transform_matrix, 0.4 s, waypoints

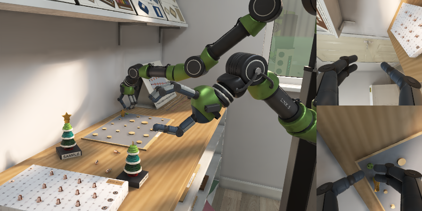R 677 -552 839, 0 1 -100, -79 62 0, 18, tips 0 -18 130, 12 17 130, -12 17 131. L 507 335 1093, 96 26 -13, -13 -3 -99, 53, tips 0 35 145, 12 -35 146, -12 -35 146. Base. Camera 512 907 1265, -1 -96 -26, -100 0 4
right matrix: -0.618 -0.786 0.003 0.677 -0.786 0.618 0.009 -0.552 -0.009 0.003 -1.000 0.839; gripper: 0.018; thumb: 0.000 -0.018 0.130; index: 0.012 0.017 0.130; middle: -0.012 0.017 0.131
left matrix: 0.260 -0.126 0.957 0.507 -0.966 -0.032 0.258 0.335 -0.002 -0.992 -0.130 1.093; gripper: 0.053; thumb: 0.000 0.035 0.145; index: 0.012 -0.035 0.146; middle: -0.012 -0.035 0.146
base: 0.000 0.000 0.000

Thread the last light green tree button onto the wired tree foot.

right matrix: -0.615 -0.789 0.002 0.678 -0.789 0.615 0.002 -0.549 -0.003 0.000 -1.000 0.828; gripper: 0.017; middle: -0.012 0.018 0.131
left matrix: 0.261 -0.126 0.957 0.507 -0.965 -0.033 0.258 0.336 -0.001 -0.991 -0.130 1.093; thumb: 0.000 0.036 0.145; index: 0.012 -0.034 0.146; middle: -0.012 -0.034 0.146
